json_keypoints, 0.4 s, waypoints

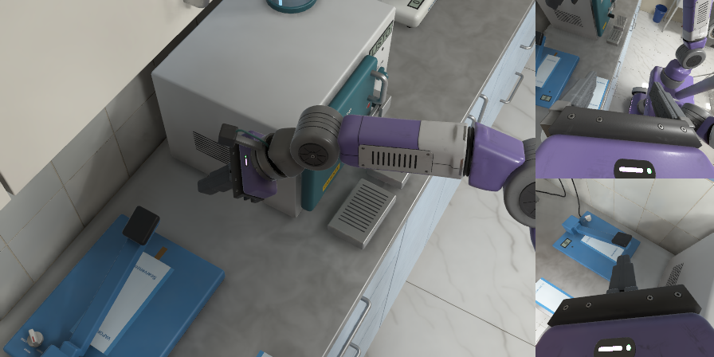R 660 -79 293, 70 32 -64, 59 -77 26, 0. L 335 198 391, 11 -80 -59, -99 -13 -2, 94. Camera 235 365 1144, 33 -48 -81, -85 -53 -4
{"right": {"points": [576.0, -117.1, 370.0, 654.0, -70.9, 290.7, 665.8, -86.2, 295.8]}, "left": {"points": [321.3, 293.8, 461.4, 278.6, 190.3, 389.8, 391.6, 205.3, 391.5]}}

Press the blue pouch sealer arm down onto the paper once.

{"right": {"points": [654.7, -54.0, 313.1, 733.9, -9.3, 234.2, 745.6, -25.1, 239.6]}, "left": {"points": [321.7, 293.8, 461.2, 278.9, 190.3, 389.7, 391.9, 205.2, 391.4]}}
